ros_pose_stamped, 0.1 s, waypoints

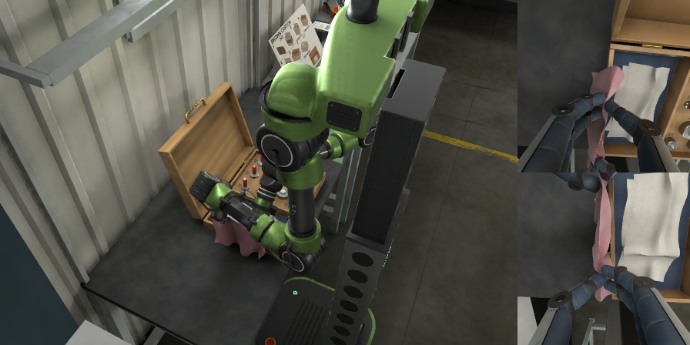R 231 95 127, 10 12 -99, 5 -99 -12, 0, tips 0 -5 145, 12 5 147, -12 6 147. L 361 95 126, -2 -1 -100, 0 -100 1, 0, tips 0 9 147, 12 -6 148, -12 -7 148. Base. Camera -181 902 1357, 31 -61 -73, -89 -45 0
right_pose: {position: {x: 0.2313, y: 0.0947, z: 0.1273}, orientation: {x: -0.996, y: -0.021, z: -0.053, w: 0.061}}
right_gripper: {position: 0.0000}
right_thumb: {thumb_x: 0.0000, thumb_y: -0.0050, thumb_z: 0.1454}
right_index: {index_x: 0.0115, index_y: 0.0050, index_z: 0.1473}
right_middle: {middle_x: -0.0115, middle_y: 0.0063, middle_z: 0.1470}
left_pose: {position: {x: 0.3606, y: 0.0954, z: 0.1265}, orientation: {x: 1.000, y: 0.000, z: -0.008, w: 0.007}}
left_gripper: {position: 0.0000}
left_thumb: {thumb_x: 0.0000, thumb_y: 0.0090, thumb_z: 0.1469}
left_index: {index_x: 0.0115, index_y: -0.0056, index_z: 0.1477}
left_middle: {middle_x: -0.0115, middle_y: -0.0071, middle_z: 0.1480}
base: {forward: 0.0000, left: 0.0000, turn_left: 0.000}

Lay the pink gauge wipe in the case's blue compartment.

right_pose: {position: {x: 0.2307, y: 0.0750, z: 0.1215}, orientation: {x: -0.997, y: -0.021, z: -0.052, w: 0.058}}
right_thumb: {thumb_x: 0.0000, thumb_y: 0.0159, thumb_z: 0.1335}
right_index: {index_x: 0.0115, index_y: -0.0131, index_z: 0.1382}
right_middle: {middle_x: -0.0115, middle_y: -0.0128, middle_z: 0.1377}
left_pose: {position: {x: 0.3609, y: 0.0764, z: 0.1211}, orientation: {x: 0.999, y: 0.004, z: -0.030, w: 0.019}}
left_gripper: {position: 0.0001}
left_thumb: {thumb_x: 0.0000, thumb_y: -0.0173, thumb_z: 0.1322}
left_index: {index_x: 0.0115, index_y: 0.0136, index_z: 0.1379}
left_middle: {middle_x: -0.0115, middle_y: 0.0132, middle_z: 0.1372}
base: {forward: -0.0001, left: -0.0003, turn_left: 0.000}
